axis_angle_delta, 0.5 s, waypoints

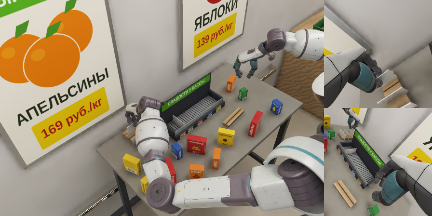R 620 -330 264, 0 0 -100, 88 47 0, 24, tips 21 36 153, 34 80 155, 9 80 154. L 877 241 114, 8 15 -99, -100 -4 -8, 0, tips 22 -49 153, 33 -67 154, 9 -67 154. Base. Camera -105 829 1338, 55 -44 -70, -66 -75 -5

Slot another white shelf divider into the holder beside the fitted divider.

right position: -0.1 0.0 0.0; rotation: -0.80 -0.51 -0.31 0.3; gripper: 2.4; thumb: 0.0 -0.1 0.0; index: 0.0 0.1 0.0; middle: 0.0 0.0 0.0
left position: -11.5 -9.9 2.0; rotation: 0.01 0.02 -1.00 32.0; thumb: 0.3 -2.6 -1.0; index: -0.2 1.2 -0.5; middle: -0.2 1.3 -0.6
base: 0.0 0.0 0.0
